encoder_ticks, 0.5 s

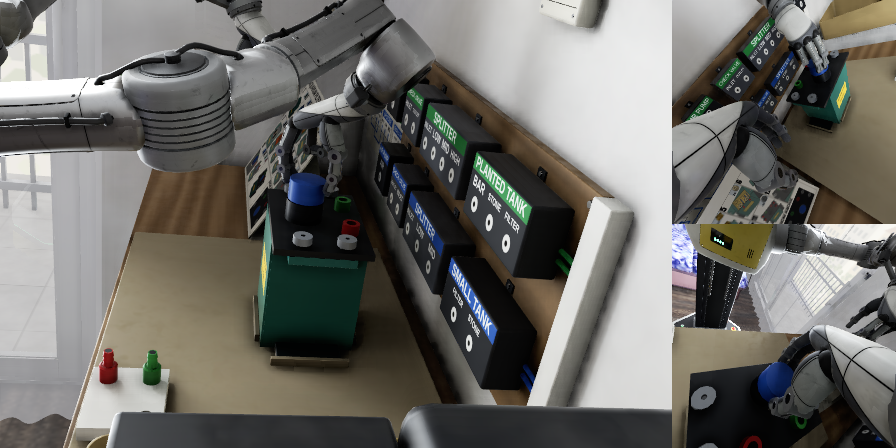R joints 96 30 -64 61 130 -99 -78, 649 3 268, -1 -1 -100, -74 67 0, 52, tips 13 15 134, 26 83 136, 7 83 136, -11 43 71. L joints 106 89 -87 124 102 -58 25, 571 271 316, -7 5 -100, -82 57 9, 44, tips 14 -21 134, 26 -81 136, 6 -80 135, -11 -44 71. Torso joints 656. Base. Camera 516 -941 623, 18 90 -40, 98 -13 14
3140,2384,1324,2745,3531,927,1160,52,13,15,134,26,83,136,7,83,136,-11,43,71,3255,3055,1058,3461,3207,1388,2327,44,14,-21,134,26,-81,136,6,-80,135,-11,-44,71,656,0,0,2048

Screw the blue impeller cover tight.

3167,2578,1187,3094,3412,1380,1757,33,14,30,132,25,74,134,7,73,133,-11,43,67,3254,3057,1057,3462,3207,1389,2326,44,13,-20,134,26,-81,136,6,-80,135,-11,-44,71,656,0,0,2048
